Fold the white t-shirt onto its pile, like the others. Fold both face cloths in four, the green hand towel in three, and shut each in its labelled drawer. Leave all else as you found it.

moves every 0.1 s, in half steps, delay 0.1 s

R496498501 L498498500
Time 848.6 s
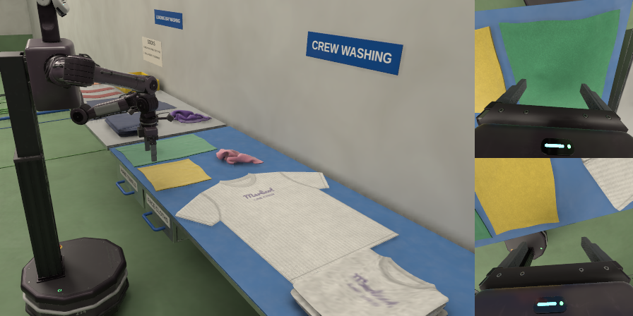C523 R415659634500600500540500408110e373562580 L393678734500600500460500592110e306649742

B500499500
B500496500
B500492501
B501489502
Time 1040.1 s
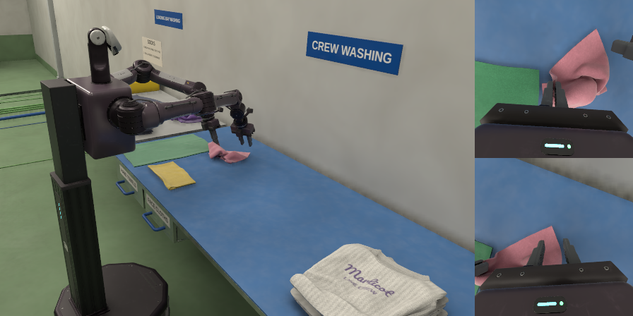C523 R516683733523591534585498447037e467605642 L477686744529596495557479420004e385594743

R495538517504514499500
R495546515502512500500
R495540509502510500500
R495524505502508500500e448534538
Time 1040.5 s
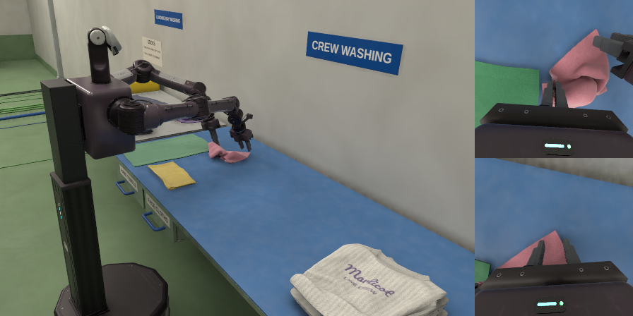C523 R516692738527590534578500438037e460613650 L477686744529596495557479420004e385594743

R496508499e467520522
Re485510509
Re494506503
hold
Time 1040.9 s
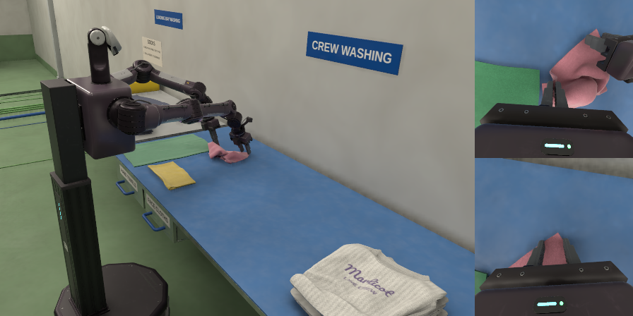C523 R516696740528590533576500435037e453617655 L477686745529596495557479420004e385594743

hold
R494500491
R497502492
R497504494
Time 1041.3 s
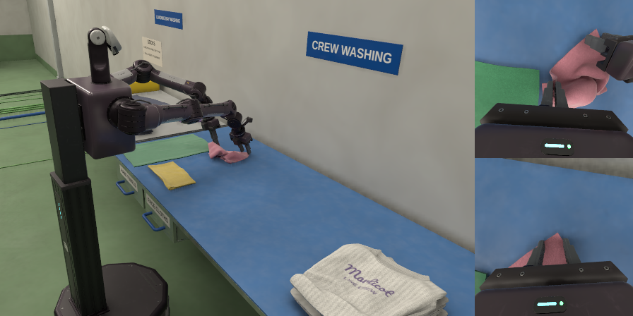C523 R516696740528590533576500435037e453617656 L477686745529596495557479420004e385594743

R495502495
R495504493
R495506493
R497506492
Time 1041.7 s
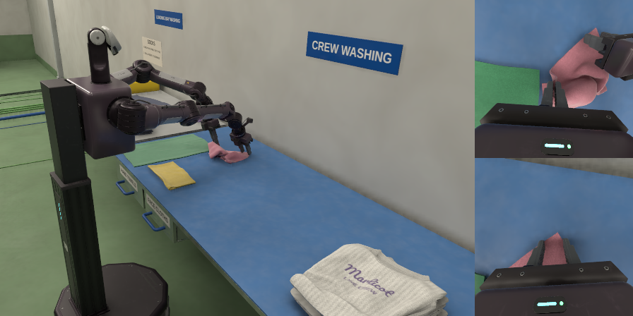C523 R516697740528590533576500435036e450619657 L477686745529596495557479420004e385594743

hold
L500500498
hold
R494506491
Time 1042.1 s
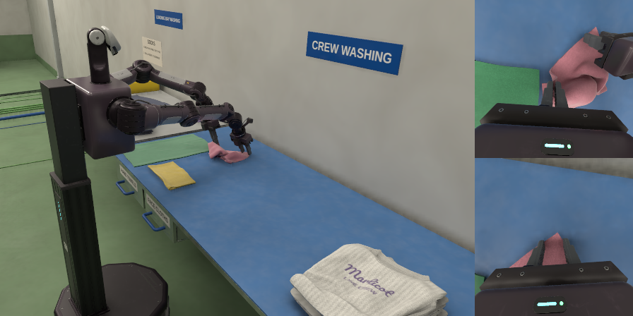C523 R517697740528590534576500435037e450620657 L477686744529596495557479420004e385594743

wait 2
R494506491500500500490
R494506491500500500490
R494506491500500500490
hold
R494506489500500500490
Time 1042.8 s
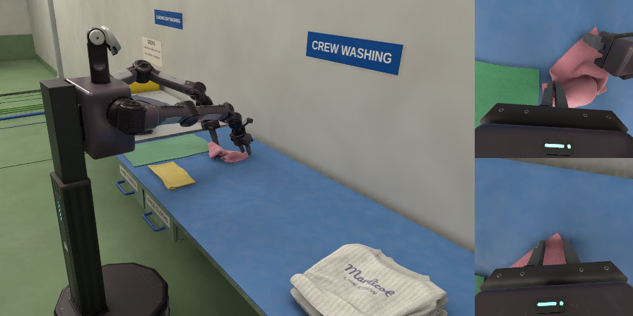C523 R517697741528590534576500435028e450620657 L477686744529596495557479420004e385594743

R494506489500500500490
R496506489498500500491
R496506489498500500491
R494506489500500500495
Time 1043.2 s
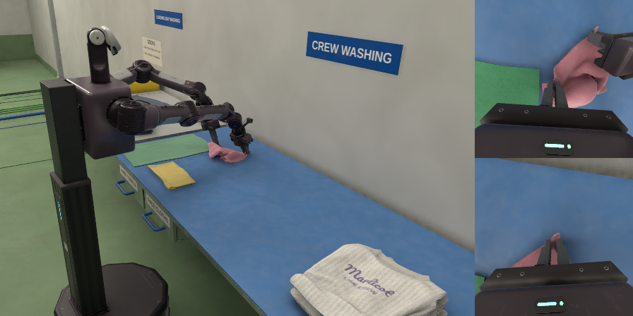C523 R517697741529590534576500435010e450620657 L477686744529596495557479420004e385594743

hold
hold
hold
hold
R494508489498500500490
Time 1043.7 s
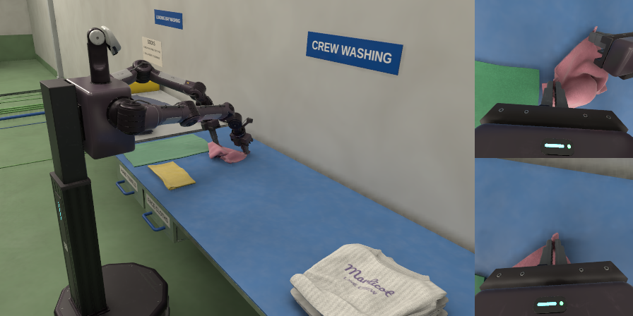C523 R517697741529589534576500435005e450620657 L477686744529596495557479420004e385594743

hold
R494506489
hold
hold
R494508489
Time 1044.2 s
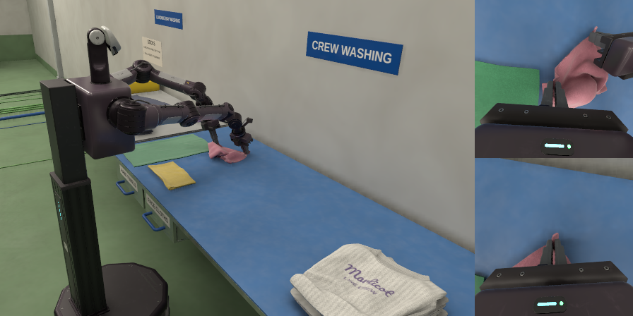C523 R517697741529590534576500435004e450620657 L477686744529596495557479420004e385594743

hold
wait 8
R494498479501502504500e533478480 L500492498
R491482471501502506500 L500484498500502498500
R488460468503502508500 L499476494
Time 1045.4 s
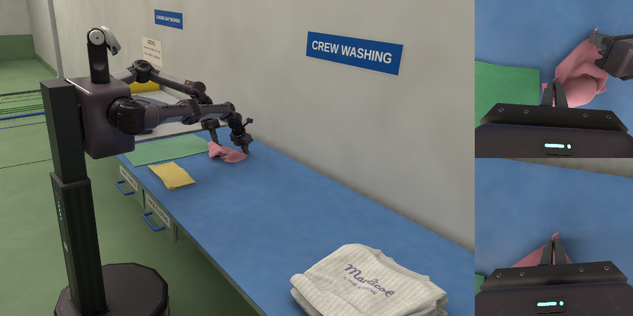C523 R516696739527590534576502435004e457614652 L477684745529596494556478420004e385593743

R487442464505502507500 L495470493502504498500
R485436462504502509500 L492466491504504497500
R483440462502502510500 L492464491503504495500
R484444464500504510500 L490462492505504495500
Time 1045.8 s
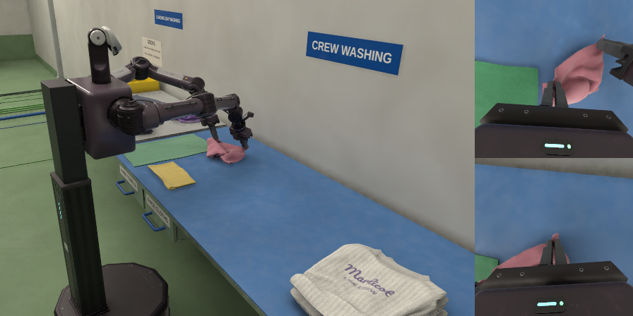C523 R514685732523590536574507434004e468605641 L476678743530595495554479419004e382590744

R486446466496504511500 L490460488507504493500
R486446466496502513500e504466489 L487458484509506492500
R484444464496502513500 L484456480509506492500
R483444462496504511500 L484452476507504493500
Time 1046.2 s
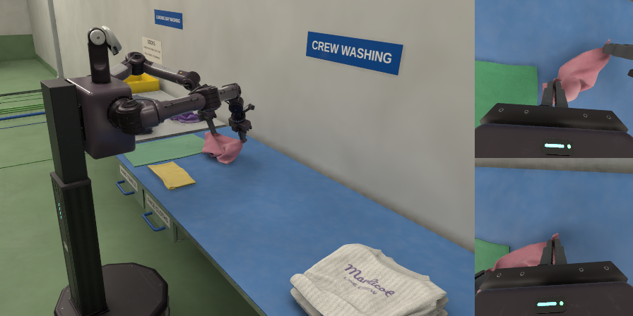C523 R511673725517593533572512432004e473597633 L474669741536593500550481416004e377585746

R481446463496504511500 L481454475507504493500
R481448463496502511500e500468488 L482454477509506492500
R482448465496502511500 L482454477509506492500
R481450463496504511500 L484454478507506495500
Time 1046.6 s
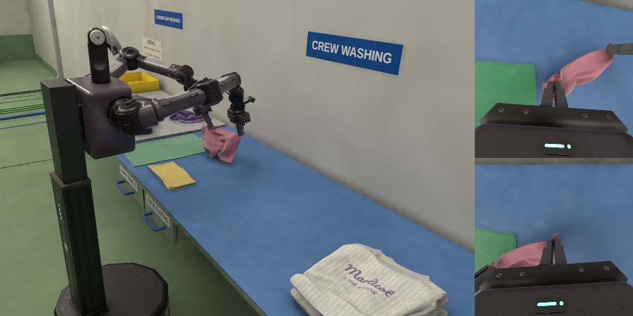C523 R507661717510595530570515430004e474589627 L470659736542591504546483413004e370579748

R479452461496504511500 L484454480506506497500
R479452461499504508500 L486454478502508500500
R479452459501504506500e503468461 L486454478498510502500e492476491
R476450457503504504500e501464457 L486452480497510505500
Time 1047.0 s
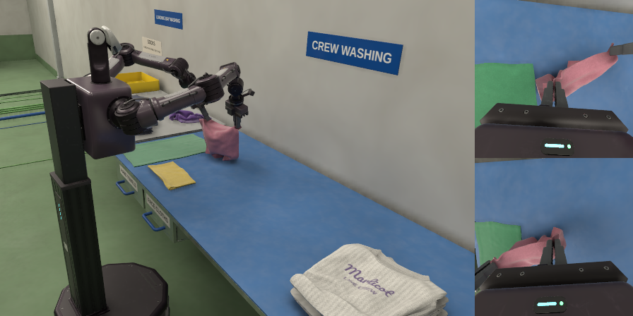C523 R503649708504596529566519427004e476581617 L467648731543590504541484410004e365573747

R474450458503506504500e499468458 L484452480499510504500
R472454458503506504500e497470458 L486452480499510504500
R472456458503504504500e497474458 L487452482496512503500
R470458459503504504500e493472459 L485456482497512505500
